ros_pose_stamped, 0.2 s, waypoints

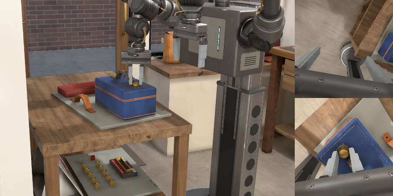R 504 13 151, 0 0 -100, 83 -56 0, 27. L 505 311 291, 0 0 -100, 0 -100 0, 110. Base. Camera 1415 1323 586, -57 -77 -30, -81 59 2
right_pose: {position: {x: 0.5039, y: 0.0127, z: 0.1506}, orientation: {x: 0.882, y: 0.471, z: 0.002, w: 0.002}}
right_gripper: {position: 0.0269}
left_pose: {position: {x: 0.5051, y: 0.3107, z: 0.2915}, orientation: {x: 1.000, y: 0.000, z: 0.000, w: 0.000}}
left_gripper: {position: 0.1100}
base: {forward: 0.0000, left: 0.0000, turn_left: 0.000}

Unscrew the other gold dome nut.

right_pose: {position: {x: 0.5041, y: 0.0129, z: 0.1503}, orientation: {x: 0.857, y: 0.516, z: 0.001, w: 0.002}}
right_gripper: {position: 0.0156}
left_pose: {position: {x: 0.5050, y: 0.3108, z: 0.2915}, orientation: {x: 1.000, y: 0.000, z: 0.000, w: 0.000}}
